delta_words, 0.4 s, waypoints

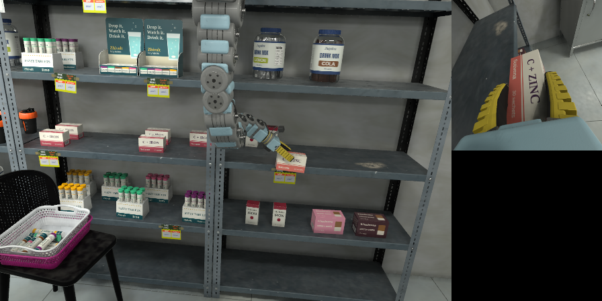R 330 518 1498, 81 58 4, -2 10 -99, 66. Base. Camera 1473, 1 32 95, 100 -4 0

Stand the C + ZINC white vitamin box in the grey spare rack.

R right 33 up 25 away 86 cw 1 tipright 1 close 9 B500500500
